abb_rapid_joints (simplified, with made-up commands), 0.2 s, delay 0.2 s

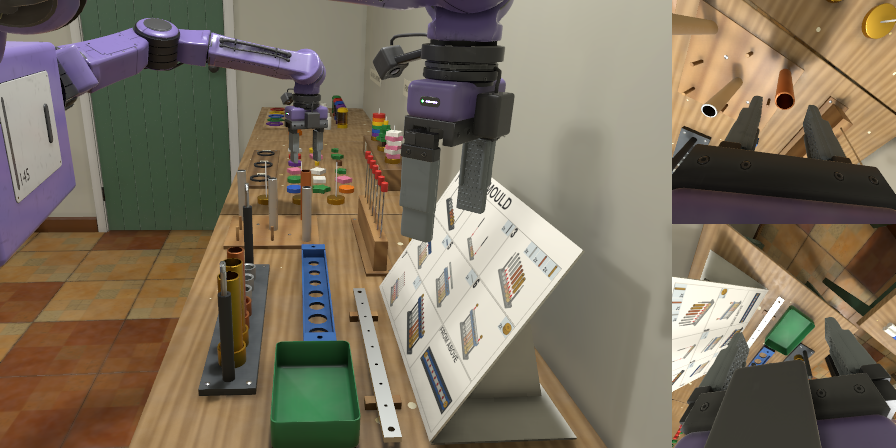R joints 135 31 32 63 104 104 -153, 602 -349 329, 0 0 -100, -77 -64 0, 94. L joints 116 55 47 62 -38 -95 -46, 574 498 177, -1 0 -100, 96 27 -1, 50. Torso joints 761. Base. Camera 408 -809 498, 17 92 -35, 98 -18 2
T_ROB_R: MoveAbsJ [135.4,31.4,32.3,62.6,103.7,103.7,-153.0], v10, fine, tool0;
T_ROB_R: g_MoveTo 94.0;
T_ROB_L: MoveAbsJ [115.8,54.7,47.4,62.3,-38.0,-95.2,-45.7], v10, fine, tool0;
T_ROB_L: g_MoveTo 50.0;
Set_torso [760.5];
Set_base [0.0,0.0,0.0];

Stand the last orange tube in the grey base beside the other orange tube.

T_ROB_R: MoveAbsJ [135.3,31.4,32.3,62.5,103.7,103.8,-153.0], v10, fine, tool0;
T_ROB_L: MoveAbsJ [114.7,54.6,47.2,62.3,-39.0,-93.2,-46.4], v30, fine, tool0;
